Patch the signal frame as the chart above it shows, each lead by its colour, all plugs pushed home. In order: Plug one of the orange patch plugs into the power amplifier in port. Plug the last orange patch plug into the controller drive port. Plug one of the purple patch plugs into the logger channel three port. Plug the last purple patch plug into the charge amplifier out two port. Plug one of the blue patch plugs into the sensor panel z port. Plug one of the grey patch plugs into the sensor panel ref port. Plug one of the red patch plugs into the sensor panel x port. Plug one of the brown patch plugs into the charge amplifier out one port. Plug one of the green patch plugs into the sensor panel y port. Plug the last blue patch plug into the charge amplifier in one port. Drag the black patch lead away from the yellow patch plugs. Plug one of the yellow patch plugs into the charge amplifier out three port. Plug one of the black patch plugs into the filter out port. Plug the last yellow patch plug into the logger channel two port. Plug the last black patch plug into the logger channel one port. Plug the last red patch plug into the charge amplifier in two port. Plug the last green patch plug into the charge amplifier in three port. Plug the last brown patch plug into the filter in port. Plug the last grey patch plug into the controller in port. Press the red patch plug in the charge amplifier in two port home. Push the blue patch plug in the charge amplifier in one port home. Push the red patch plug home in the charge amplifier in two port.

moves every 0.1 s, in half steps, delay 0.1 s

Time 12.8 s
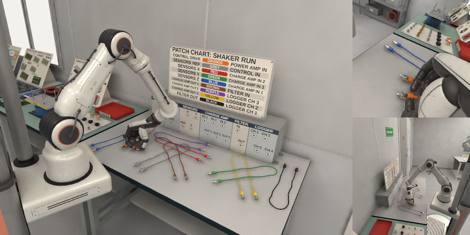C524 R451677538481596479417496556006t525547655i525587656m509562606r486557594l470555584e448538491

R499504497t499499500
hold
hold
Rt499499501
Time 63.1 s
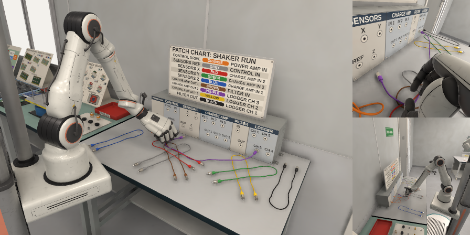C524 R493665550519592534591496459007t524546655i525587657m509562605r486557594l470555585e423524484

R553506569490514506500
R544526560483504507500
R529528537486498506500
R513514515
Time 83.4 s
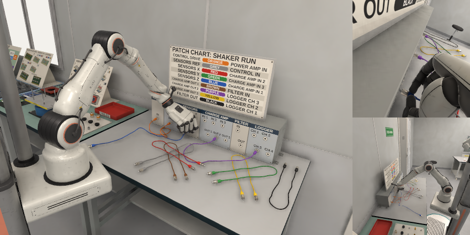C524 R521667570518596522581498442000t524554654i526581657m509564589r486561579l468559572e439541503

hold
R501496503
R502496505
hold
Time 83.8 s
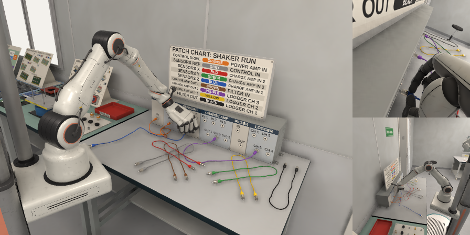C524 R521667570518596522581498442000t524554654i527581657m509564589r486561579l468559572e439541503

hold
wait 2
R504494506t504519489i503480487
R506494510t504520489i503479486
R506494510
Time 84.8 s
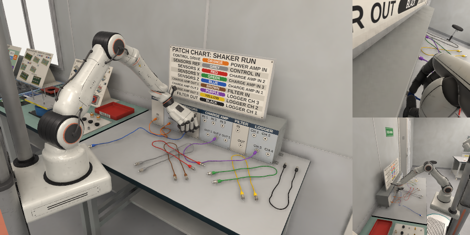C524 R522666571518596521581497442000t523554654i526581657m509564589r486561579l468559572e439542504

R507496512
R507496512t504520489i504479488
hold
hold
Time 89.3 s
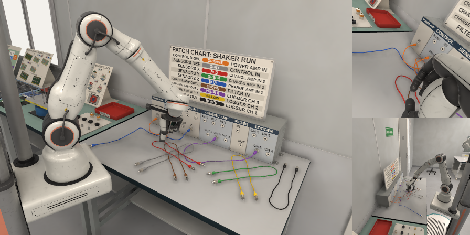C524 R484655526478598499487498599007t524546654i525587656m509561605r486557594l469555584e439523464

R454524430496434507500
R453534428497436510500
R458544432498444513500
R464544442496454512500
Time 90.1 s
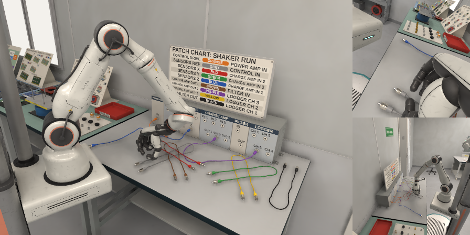C524 R470666504477596484430495571007t524546654i525587656m509561605r486557594l469555584e450530468

R480516504499510502500
R463534506500516500500
R467540504500514500500
R483534503
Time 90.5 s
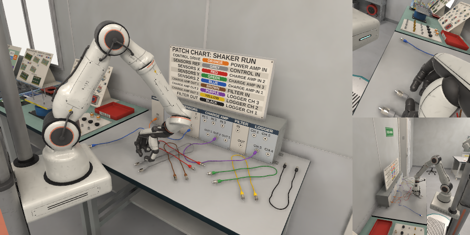C524 R465671505475596485435495576007t524546654i525587656m509561605r486557594l469555584e451530468

R496526500
R498520499
R499512497
R499506497t501500501
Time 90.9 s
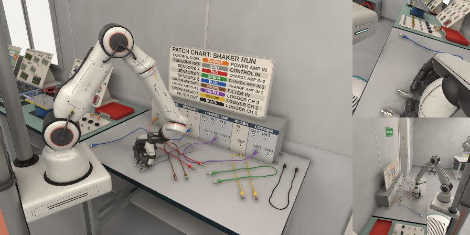C524 R464676505474595485437495577007t524546654i525587656m509561605r486557594l469555584e454532470

R498504499
hold
hold
hold
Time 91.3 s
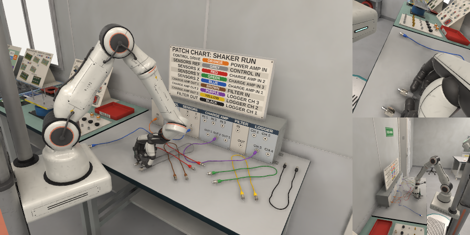C524 R464677505475596485436495577006t525547654i525587656m509561605r486557594l469555584e454532470

R496502498t500500501i500499500
R496500498t500504499i501495498m500500498r500500498l501501498
Rt500509497i501491496m500500495r500500496l501501496
Rt501515494i502486493r500500496
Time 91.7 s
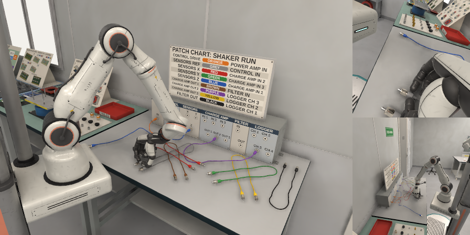C524 R464677505475596485436495577003t525549654i526585655m509561604r486557593l470555583e453532470

Rt501515494i502487494m500500495r500500496l501501496
R499498497t501511496i502490496m500500496r500500496l501501497
R499496497t501512495i502489495m500500496r500500496l501501497
R498492499t502513494i503487494m500500496r499501496l500501497
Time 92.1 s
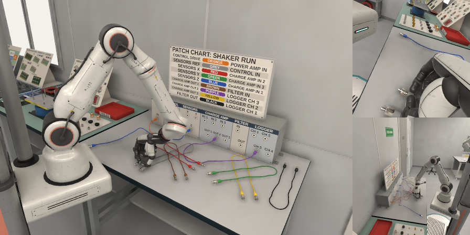C524 R464677505475596485436495577000t525553653i526581655m509561597r486557587l470557578e453532470

R500484500t501510496i502490496m500500496r499501496l500501497
R501478503500504500500t501506498i501493498m500500496r499501496l500501497
R505474513496520500500i500494498m500500496r500501496l500501497
R512470526490538502500i500494497m500501497l500501497
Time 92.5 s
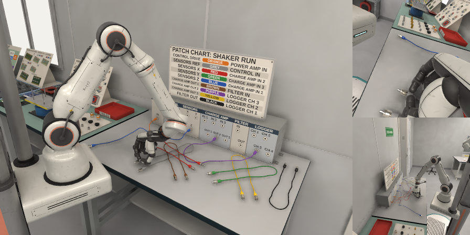C524 R464673507474595486441496581000t525553654i526581656m509562592r486558582l469558574e450530468

R519462538489552504500i501493496r500502498
R522458546489560504500t501508496i501492495m500502498
R526454551491564505500t501510495i502490495r499502499
R529456554493564505500t501512494i502489494r499502499
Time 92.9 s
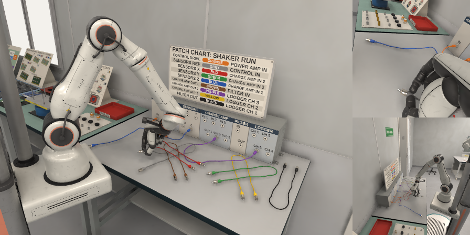C524 R469664517465593490481503598000t525553654i526581656m509564589r486560580l469559572e442525465

R534462557496564504500t502514493i503487493
R539470562496564503500t502515492i503486492
R543476566498566504500
R544482564499564502500t502516492i502485492
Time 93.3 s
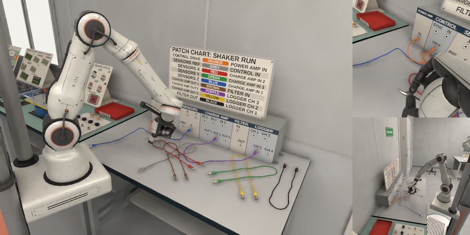C524 R476658530460592502523508597000t525553654i527581656m509564589r485561579l469559572e437522464

R547488563499566502500
R547490563502566501500
R545494558502566501500
R541498552501568503500
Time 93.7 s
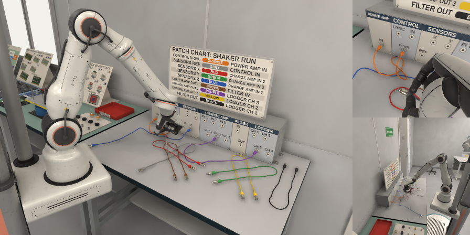C524 R487655546463590522570512570000t525554654i526581656m509564589r485561579l469559572e432521466

R534508544501566503500
R528516534499564502500
R524522528496566503500
R520522523495566502500
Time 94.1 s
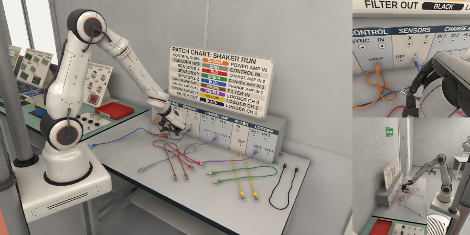C524 R495659556474589537594516529000t525554654i526581656m509564589r485561579l469559572e430522471

R516520521494566499500
R513516518494564495500
R512512517494560490500
R509514518493556488500
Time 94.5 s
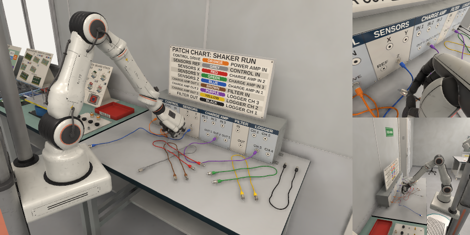C524 R499663560492590542598515486000t525554654i526581656m509564589r485561579l469559572e430524478

R506514519489552486500
R505512518488546483500
R500510513488538483500
R497508510489530486500
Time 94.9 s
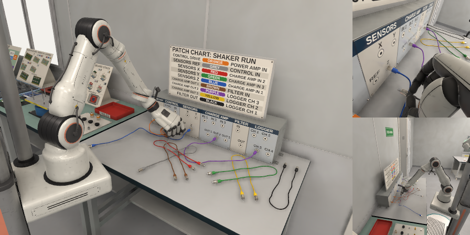C524 R502666563516593534586503450000t525554654i526581656m509564589r485561579l469559572e429529491

R497504505494518490500
hold
hold
hold
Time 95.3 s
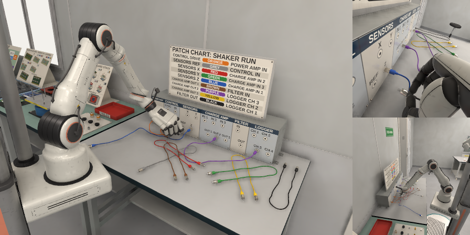C524 R502667564525593528580496440000t525554654i526581656m509564589r485561579l469559572e429534499

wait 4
R500498496
hold
hold
hold
R511496519496496504500
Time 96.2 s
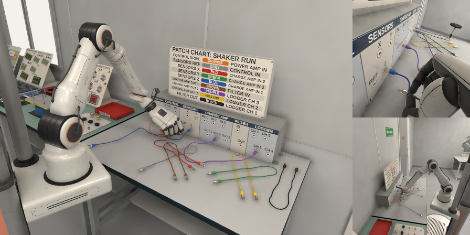C524 R503667564525593528580496441000t525554654i526581656m509564589r485561579l469559572e429534499

R521494539491494509500
R525496544491494509500
R525496539493494505500
R519496529496496503500
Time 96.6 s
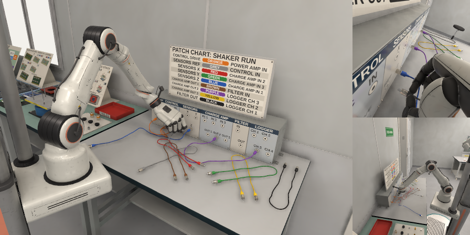C524 R507667573519596523583497445000t525554654i526581656m509564589r485561579l469559572e432538503

R513496520
R509496513
R507498508
R504498504
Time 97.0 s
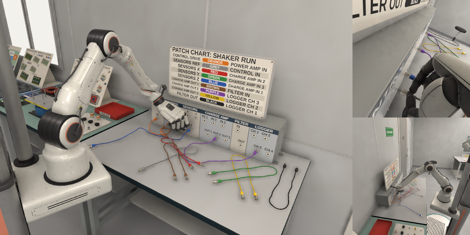C524 R510667576518596522584497445000t525554654i526581656m509564589r485561579l469559572e433541505

R503496504
hold
hold
hold
hold
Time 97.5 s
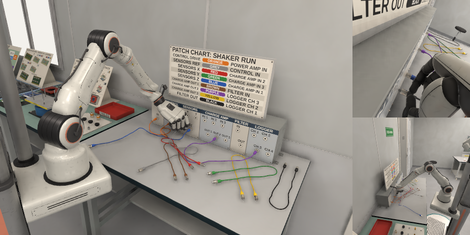C524 R510667577518596523584497445000t524554654i526581656m509564589r485561579l469559572e433541505

R504496502t502519490i504481488
R506494505t502520490i504480488
R507494508i504479488
R506494510
R508494511t504520489
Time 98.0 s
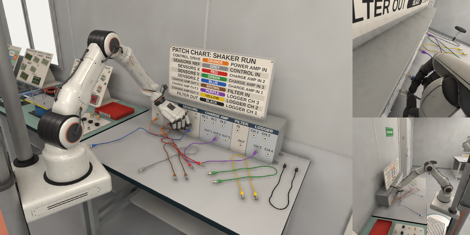C524 R511667577518596522583497445000t522555654i527581657m509564589r485561579l469559572e434541506

R507494512
R507494512
R508494515
R508496515
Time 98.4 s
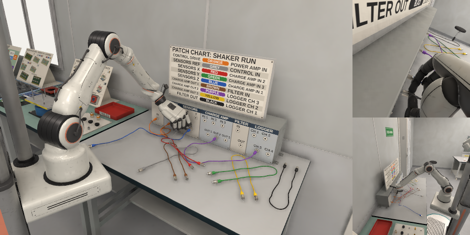C524 R511666578518596522583497445000t520555653i527581657m509564589r485561579l469559572e434542506

R507496512t508519490i503478486
hold
hold
hold
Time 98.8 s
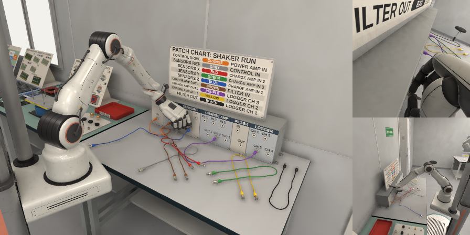C524 R512666579518596522583497445000t521554654i526581657m509564589r485561579l469559572e435542506

hold
hold
Rt507521489
R505496507
R508496511
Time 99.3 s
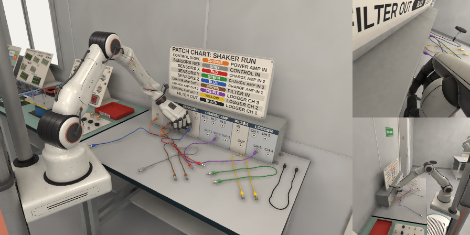C524 R512666579518596522583497445000t522554654i526581657m509564589r485561579l469559572e435542507

R509494513
hold
hold
R502496501t505516492i503484491
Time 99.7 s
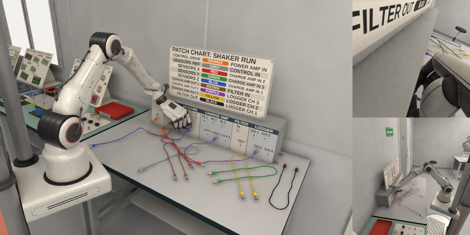C524 R512666580518596522583497445000t522554654i526581657m509564589r485561579l469559572e435543507

R500498496t502506497i501494497
R498498495t500499500i500501500
hold
Rt500498500i500502500
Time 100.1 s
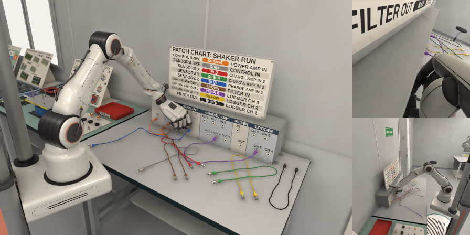C524 R512666580518596523584497445000t522553655i526581657m509564589r485561579l469559572e435542507

Rt500497500i500503500
R500498496t500494500i499506500m500499503r500499502l500499502
Rt501494500m500499508
Rt501496500i499502500m500497511r500497508l501497507
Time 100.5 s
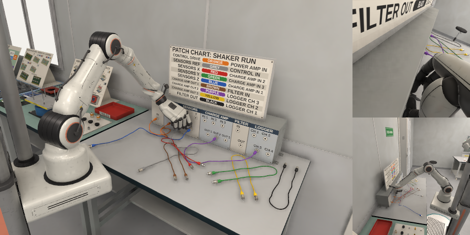C524 R512666580518596523584497445005t522549655i525586657m509563590r485560580l469559573e435542506

Rt501499500m500498510r500498506l501498505
Rt501500500m500500503l502497505
Rm500500503r500500503l501499506
R499498497m500500503r500500503
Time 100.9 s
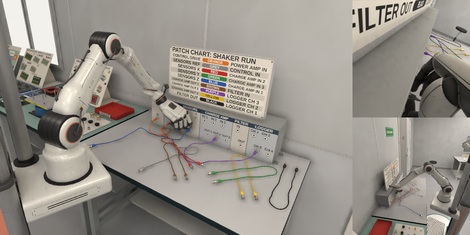C524 R512666580518596523584497445007t524546654i525587657m509561600r486558587l470555579e435542506

R498496495m500500503r500500503l500501504
R494494490m500501503r500500503
R490488484r500500503
R485476477
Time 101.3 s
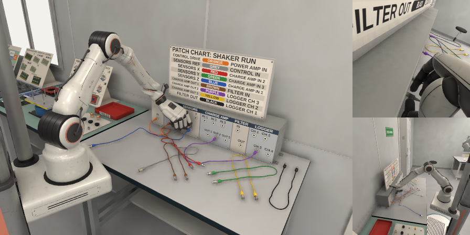C524 R511666579518596523584497445007t524546654i525587657m509561604r486558591l469556584e434541505

R486460469500504500500r500499502
R504454451503516499500
R529456432503532499500
R550466409503548499500
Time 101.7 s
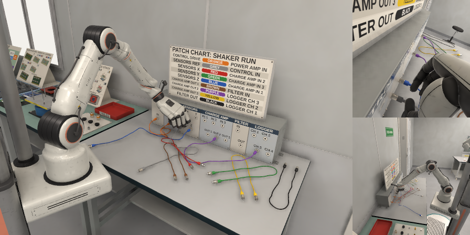C524 R511657570521595523579497438007t524546654i525587657m509561605r486557594l469556584e432535498

R558480392502558501500
R556492387500564500500
R550498386498570499500
R539508394498570499500
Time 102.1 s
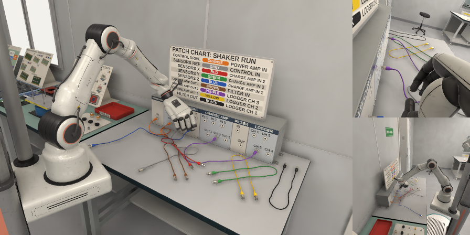C524 R524654547529595513545499411007t524546654i525587657m509561605r486557594l469556584e439536496

R532518400498570499500
R524536407497570501500
R518552410497570505500
R510554422496560507500
